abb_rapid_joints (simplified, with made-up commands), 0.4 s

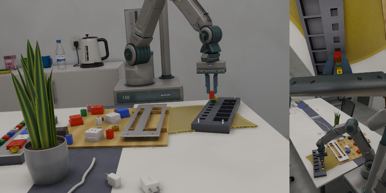R joints -40 29 1 108 0 43 61, 426 313 89, 0 0 -100, -35 -94 0, 17. Torso joints 430. Base. Camera 1643 87 355, -97 -4 -22, -3 100 -7
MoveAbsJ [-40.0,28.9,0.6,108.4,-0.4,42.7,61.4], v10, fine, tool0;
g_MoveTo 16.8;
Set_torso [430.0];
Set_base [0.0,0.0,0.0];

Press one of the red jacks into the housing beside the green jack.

MoveAbsJ [-40.0,30.6,0.6,109.0,-0.4,40.5,61.4], v50, fine, tool0;
g_MoveTo 0.0;
Set_base [-0.2,0.0,0.0];
